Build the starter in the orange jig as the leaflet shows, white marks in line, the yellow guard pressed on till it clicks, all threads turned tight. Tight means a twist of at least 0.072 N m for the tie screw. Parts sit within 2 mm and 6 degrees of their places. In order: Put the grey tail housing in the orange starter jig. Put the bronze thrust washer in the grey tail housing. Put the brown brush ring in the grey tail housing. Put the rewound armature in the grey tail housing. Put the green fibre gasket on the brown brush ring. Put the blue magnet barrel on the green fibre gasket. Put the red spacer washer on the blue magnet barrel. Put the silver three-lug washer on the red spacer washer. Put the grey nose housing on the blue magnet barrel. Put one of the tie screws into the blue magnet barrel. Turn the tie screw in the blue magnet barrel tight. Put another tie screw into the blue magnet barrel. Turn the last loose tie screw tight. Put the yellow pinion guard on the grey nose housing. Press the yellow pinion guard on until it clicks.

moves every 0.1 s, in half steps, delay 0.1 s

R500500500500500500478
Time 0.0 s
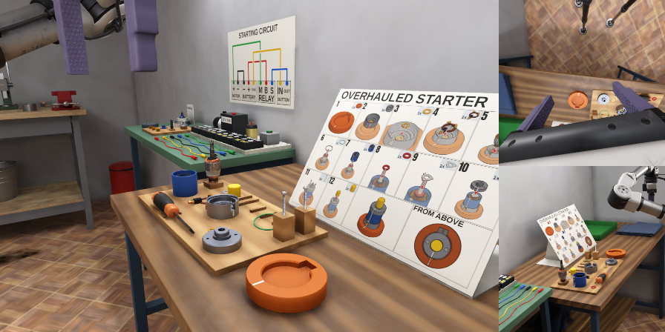C515 R470499330500600500423500563110e436469409

R502504507500492500500
R504510517500478500500
R505520528500460500500
R506526539500448500500
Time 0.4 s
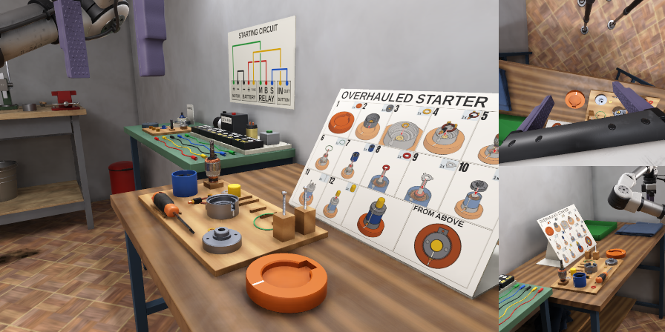C515 R470501333499600500414499552098e433469411

R508530546500438500500
R508532552500432500500
R510534553500428500500
R510534553500428500500
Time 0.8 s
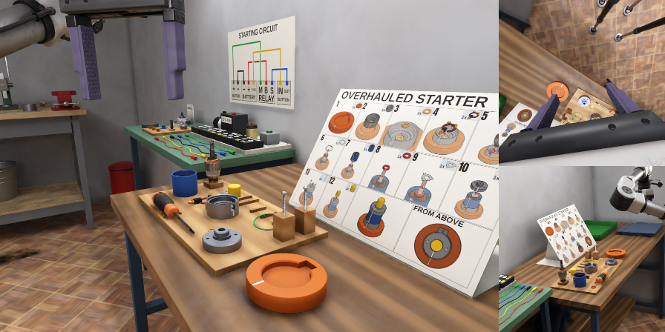C515 R472509344499600500400499502088e422468415

R510534553500428500500
R510534553501428498500
R510534553501428498500e454498511
R510534553500430500500e470524516
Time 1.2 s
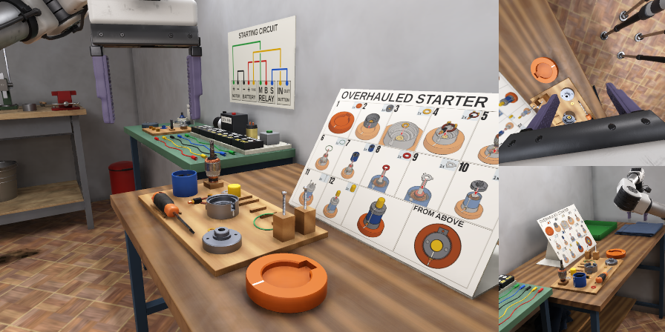C515 R474516355500600500412500453088e411467418

R510536553500430500500e473526516
R511536554500428500500
R510534553501428498500
R510532553500428500500e466500505
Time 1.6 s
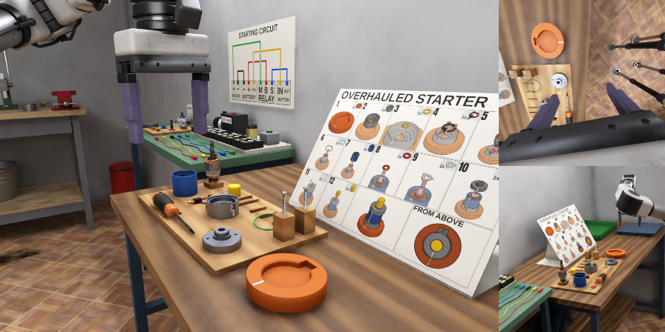C515 R476523366500600500445500417088e405469420

R510534553500428500500e478528513
R510534553500428500500e480530514
R510536553501430498500e479518509
R510534553501428498500e477498502
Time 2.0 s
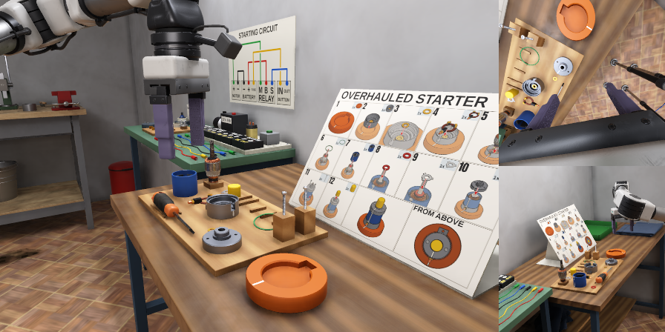C515 R478529376500600500486500401088e401473422

R510534553500428500500
R511534554500428500500
R510534553500428500500
R510534553500428500500
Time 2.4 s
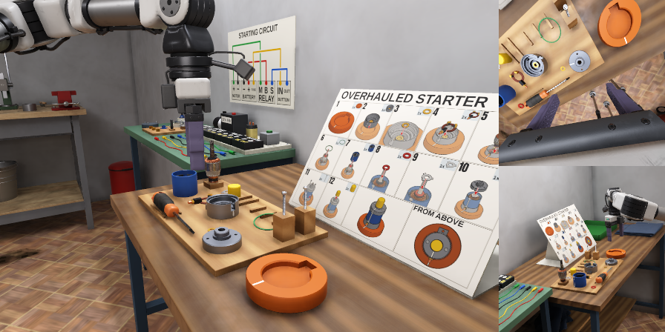C515 R480537388499600500541500409088e397473422

R510534553500428500500
R510534553500430500500
R510534553501430498500
R510534553501428498500
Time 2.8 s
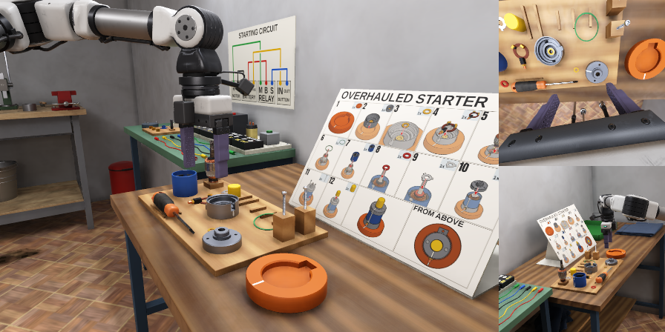C515 R482543397500600500576500435088e396473422

R510534553500428500500
R510534553500428500500
R510534553500428500500e505514504
R510534553500428500500
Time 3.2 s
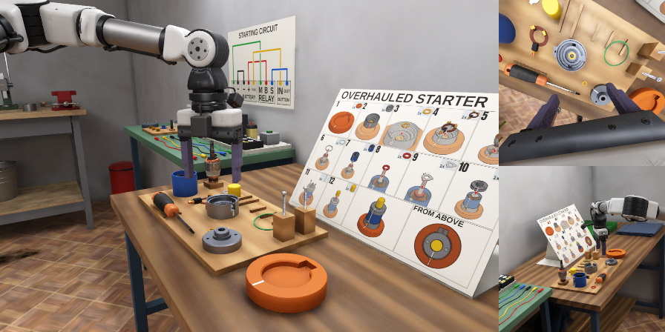C515 R484550408500600500598500480088e396474422

R509534550500434500500
R511530546500440500500
R507524538501450498500
R505518528500460500500
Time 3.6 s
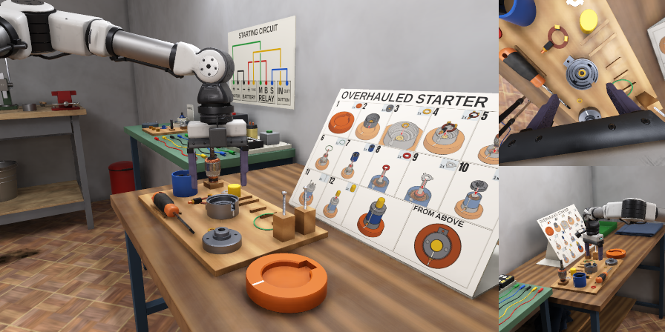C515 R485557418500600500597500526088e398476423

R503510518500476500500
R502504507500490500500
hold
hold
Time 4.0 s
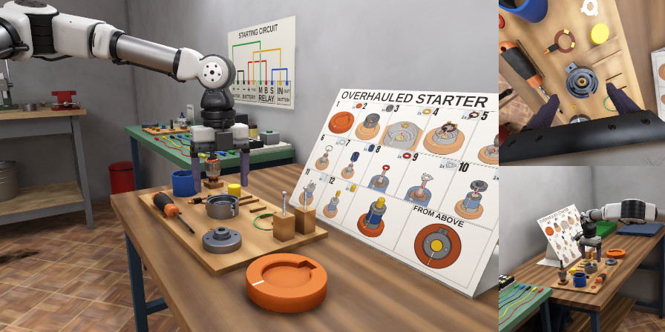C515 R486558419500600500594500533088e398476423

R500500500
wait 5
R502516504500498500500
R501532508
R501544508
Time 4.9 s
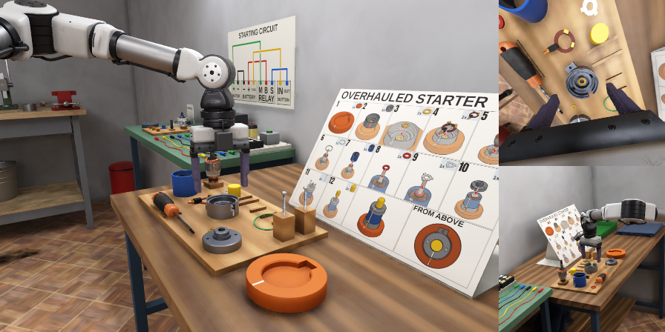C515 R486560420500600500594500533088e399478424

R499544504
R499536502
R499526502
hold
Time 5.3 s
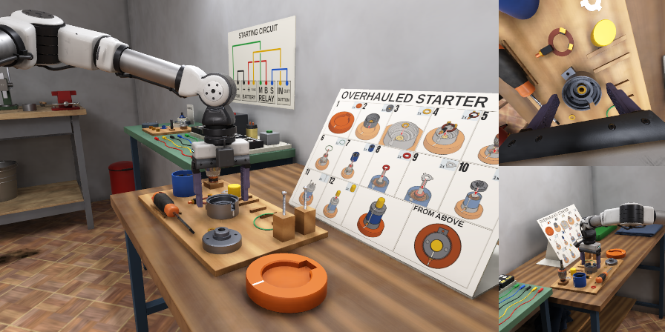C515 R486568421500600500594500533088e400482425

R502504501
hold
R500500500500500500471
hold
hold
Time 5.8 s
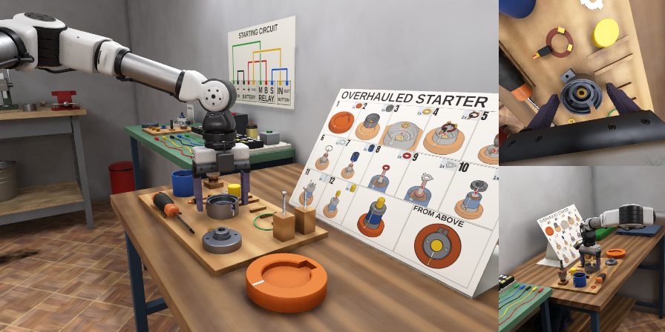C515 R486569421500600500594500533088e400482425

hold
hold
hold
hold
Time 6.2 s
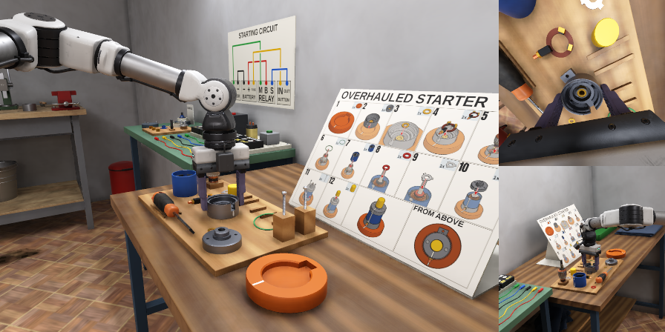C515 R486569421500600500594500533069e400482425

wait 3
R501476496500502500500
R505452488500508500500
R516446466501528498500
R525460440500550500500
R537472421500566500500
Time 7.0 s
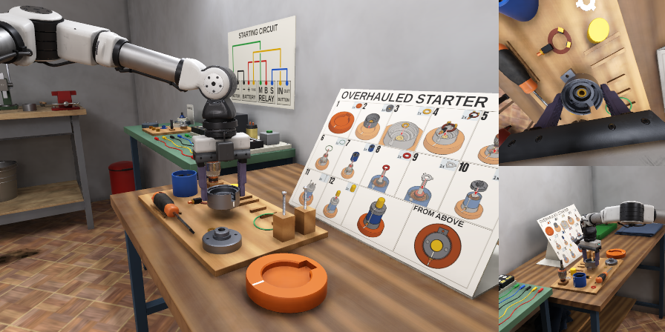C515 R488561416500600500598500522069e401478423

R539476415500570500500
R537478414500572500500
R539480415500572500500
R539484415500572500500
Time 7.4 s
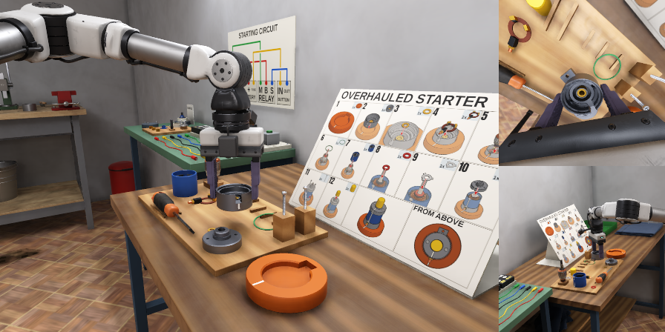C515 R495556400500600500596500473069e411478422

R540490413498572499500
R537494414498572499500
R537498414500572500500
R539508415500572500500
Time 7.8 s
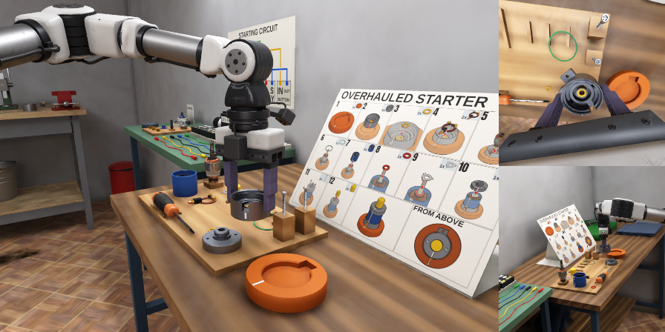C515 R503555382500600500571500430069e424479419

R539520415498570499500
R537530421498564499500
R532530430500558500500
R526526446500546500500
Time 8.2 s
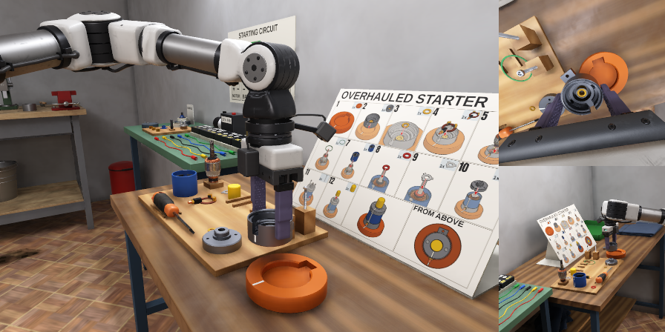C515 R511559366499600499531499405069e438485413

R517520462500534500500
R510510479498518499500
hold
hold
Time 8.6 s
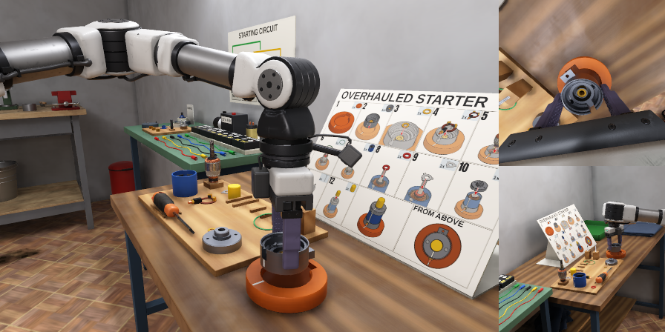C515 R514563359499600499511499401069e442487411

hold
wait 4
R500498497
R501500496
R500500494503498500500
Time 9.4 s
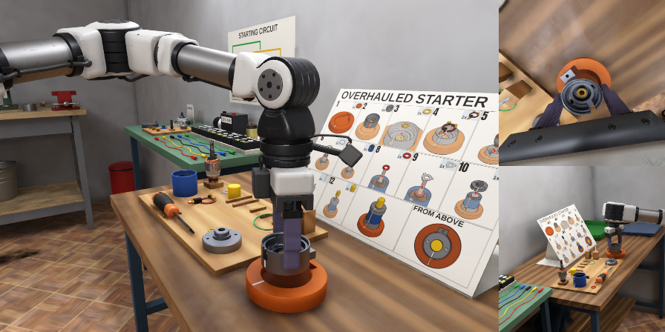C515 R514563359499600499511499401069e442487411

R500502494
R501502496500498500500
R503504497
R501506498
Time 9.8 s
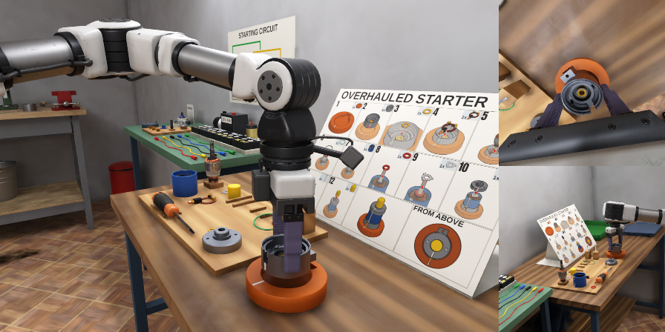C515 R514563358499600499512500401069e443487411

R498510499
R499510502
R499506502
R500502500
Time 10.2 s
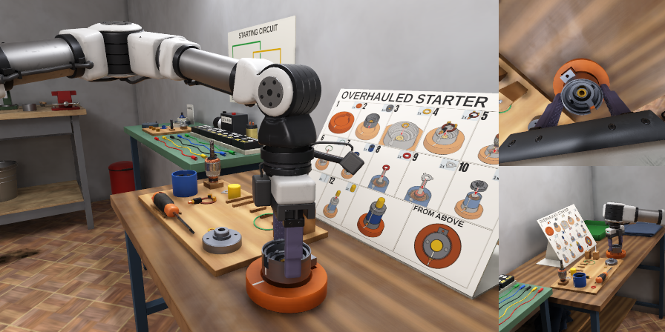C515 R514565358499600499512499401069e443488411

R500502500
R500502500
R500502500
R500498500
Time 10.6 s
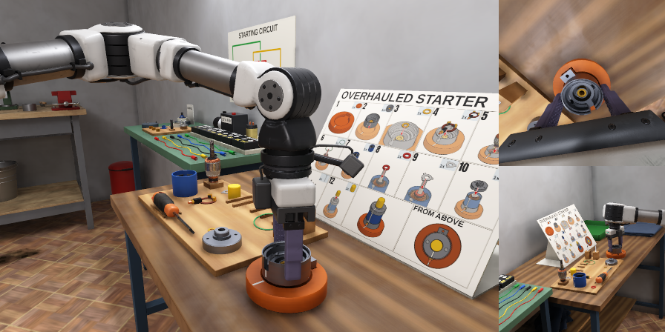C515 R514566358500600499512500401069e443488411

hold
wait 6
R501498498
R501500498
hold
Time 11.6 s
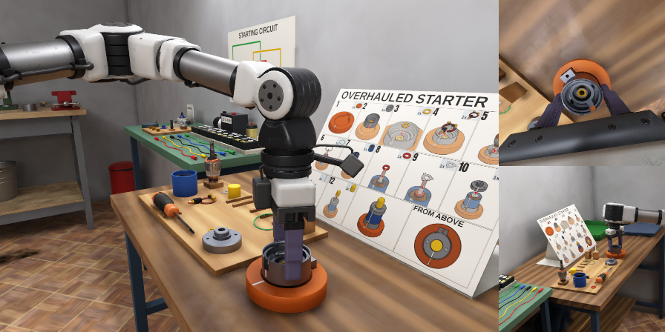C515 R514566357499600499512499401069e444488411

R500502500
R500502500
R500506500
R500508500
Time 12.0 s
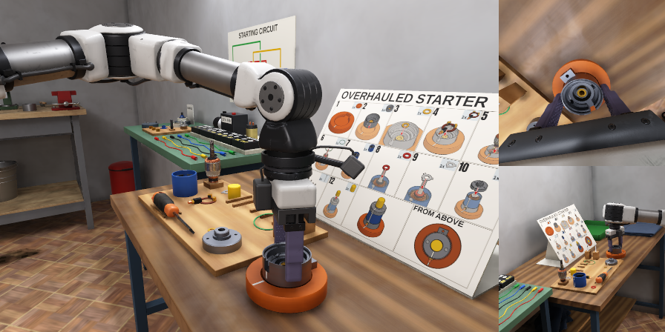C515 R514567357499600499512499401069e444489411

R500508500
R500506500
hold
R500502500
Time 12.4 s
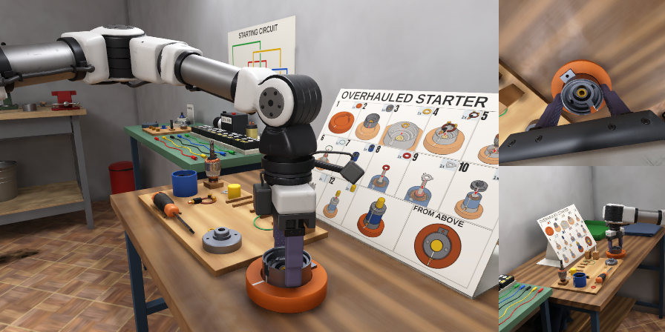C515 R514568357499600499512500401069e444490411

hold
hold
R500498500
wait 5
R497500500
R497500500500500500512
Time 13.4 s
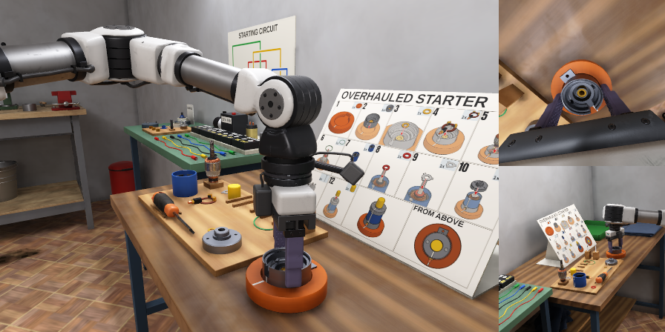C515 R514568357499600499512500401069e444490411

hold
hold
hold
hold
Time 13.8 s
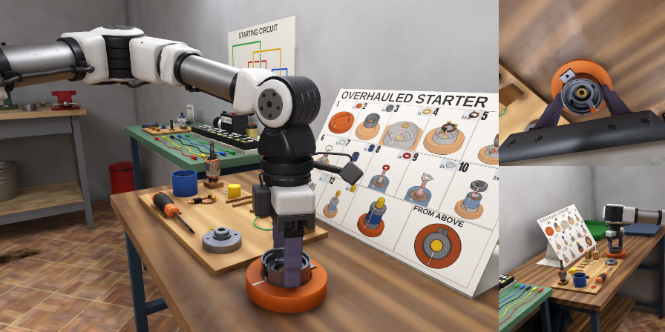C515 R514568357499600499512500401081e444489411

hold
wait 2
R497474503500500500460
R492452509500504500460
R470452541501520498460
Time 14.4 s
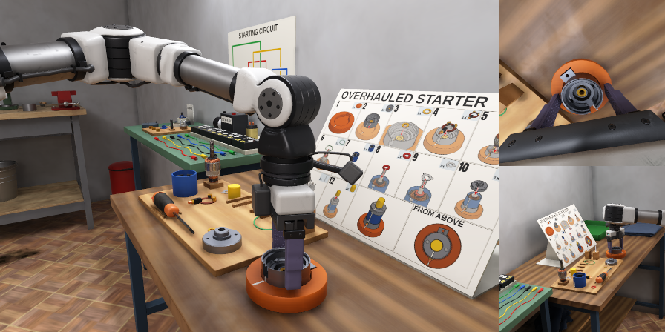C515 R514565358500600499512499401081e442487411

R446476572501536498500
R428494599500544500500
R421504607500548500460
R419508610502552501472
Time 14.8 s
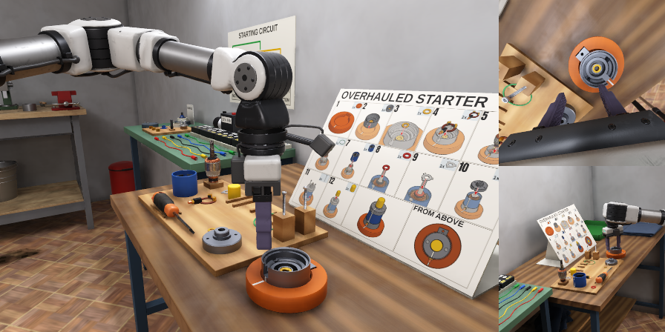C515 R503560373500600500488500401047e424485420

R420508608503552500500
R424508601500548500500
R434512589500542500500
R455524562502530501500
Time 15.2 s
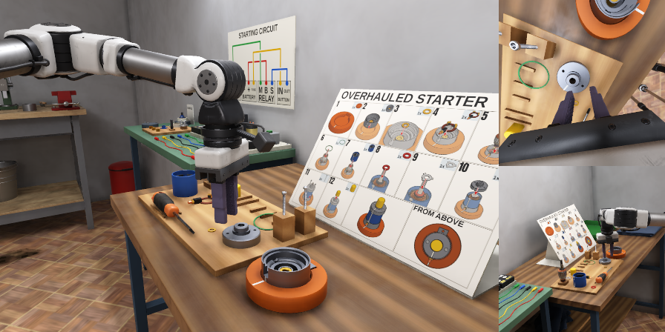C515 R487562394500600500455500411026e401487426

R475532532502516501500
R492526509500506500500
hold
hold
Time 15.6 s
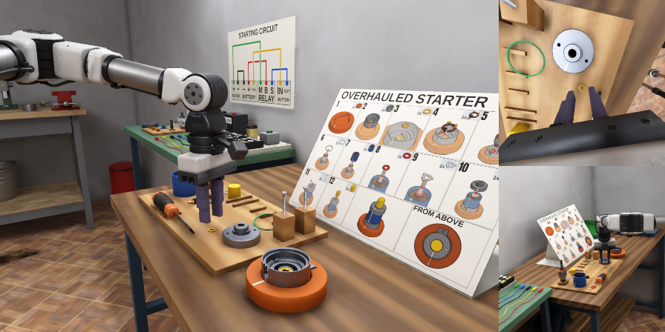C515 R482567400501600500445500416026e398489426

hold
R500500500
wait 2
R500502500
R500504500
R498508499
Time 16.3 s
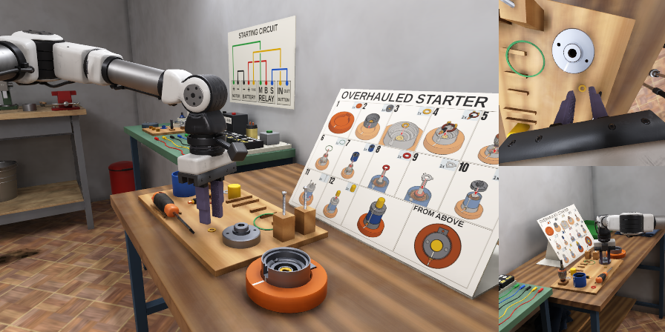C515 R482567400500600500446500416026e398489426

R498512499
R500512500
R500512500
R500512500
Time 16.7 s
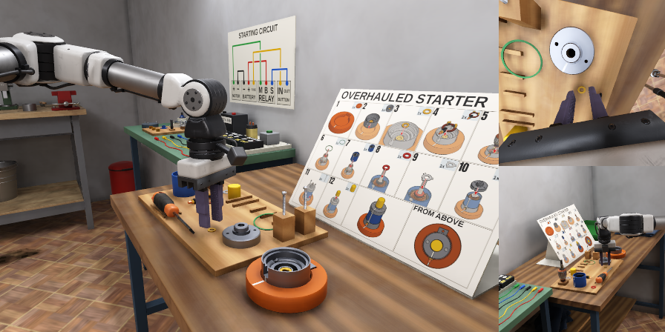C515 R482570400500600500446500416026e398490426

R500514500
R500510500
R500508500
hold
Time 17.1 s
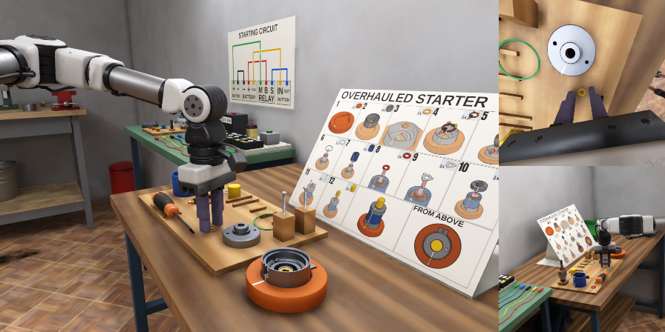C515 R482572400500600500446500416026e398491426

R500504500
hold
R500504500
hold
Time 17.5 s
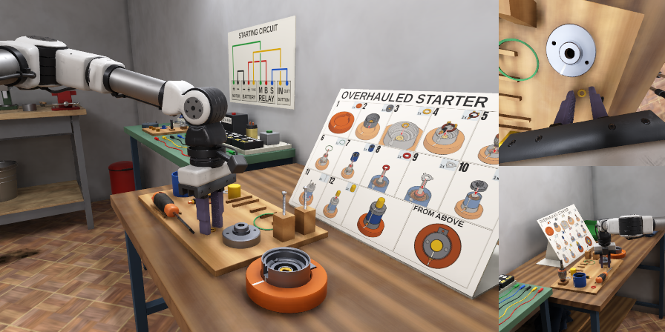C515 R482572400500600500446500416026e398492427

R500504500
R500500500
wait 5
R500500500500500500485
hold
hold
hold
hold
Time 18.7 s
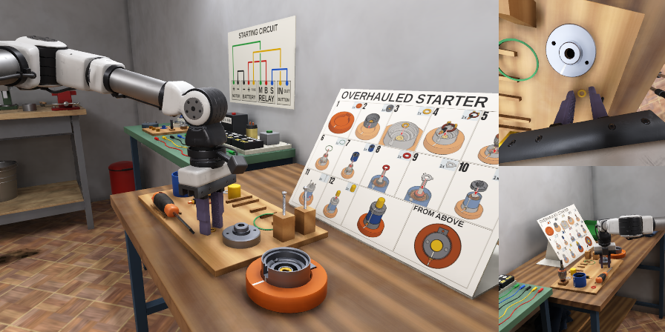C515 R482573400500600500446500416017e398492427

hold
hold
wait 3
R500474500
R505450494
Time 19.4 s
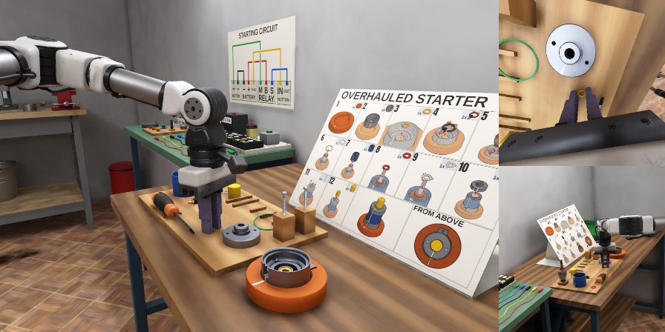C515 R482571400500600500446500416015e398491426

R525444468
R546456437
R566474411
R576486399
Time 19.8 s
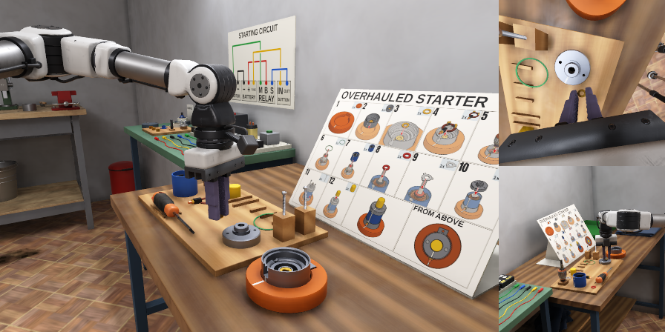C515 R492562387500600500446500416015e408486425

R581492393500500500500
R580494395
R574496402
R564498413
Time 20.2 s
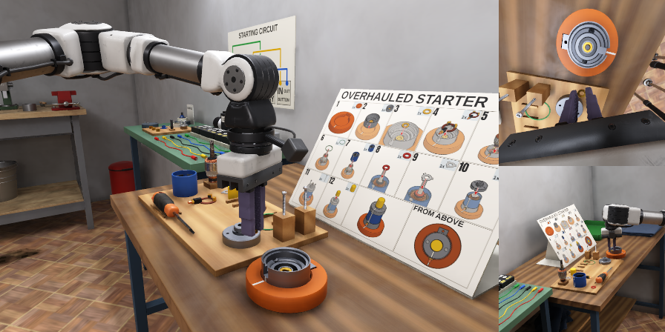C515 R506561368500600501446500416015e432486417

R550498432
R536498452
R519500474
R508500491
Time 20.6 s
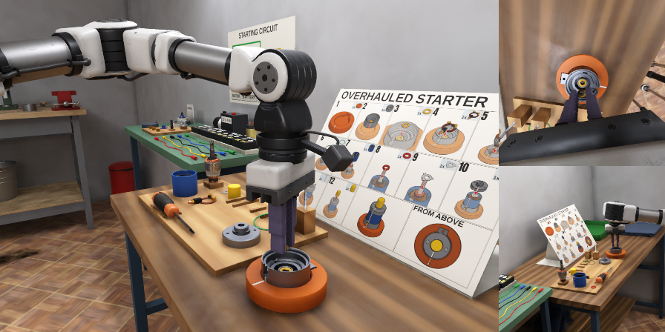C515 R514560358500600501446501416015e442487411

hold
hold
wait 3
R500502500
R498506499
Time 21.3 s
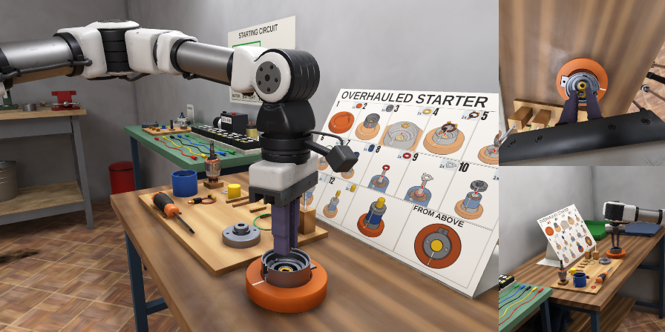C515 R514560358500600500446501416015e442487411

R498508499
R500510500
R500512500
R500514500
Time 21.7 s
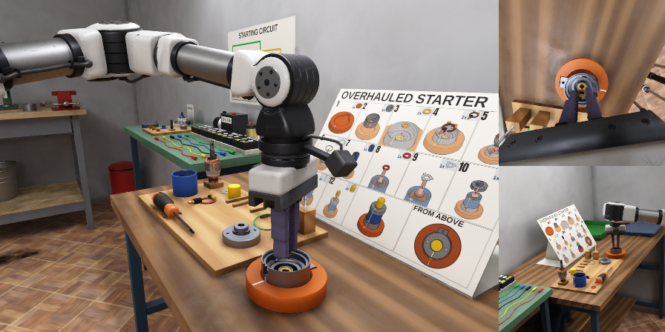C515 R514563357500600500446500416015e443488411

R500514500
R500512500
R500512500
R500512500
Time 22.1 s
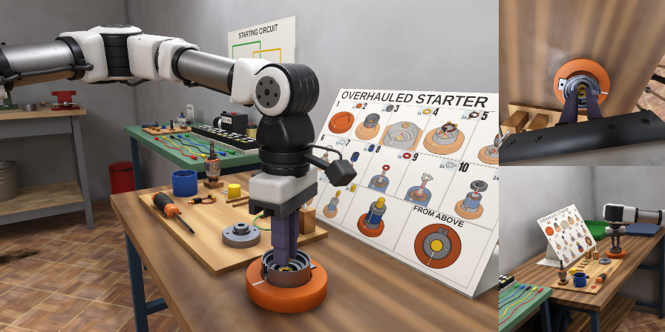C515 R514565358500600500446501416015e443489411

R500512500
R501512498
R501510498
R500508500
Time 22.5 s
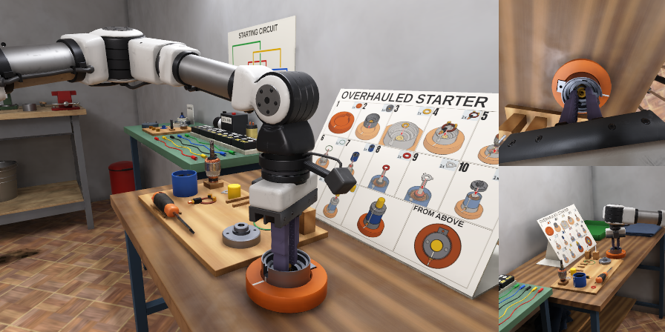C515 R514568357500600500446501416015e443490411

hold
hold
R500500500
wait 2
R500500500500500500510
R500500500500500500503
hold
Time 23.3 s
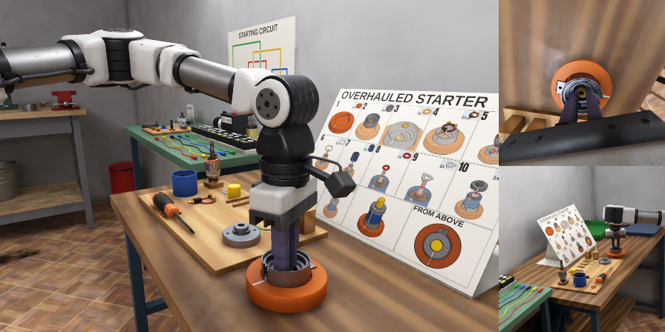C515 R514568357500600500446501416015e443491411

hold
hold
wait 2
R499476502
R495456509500502500526
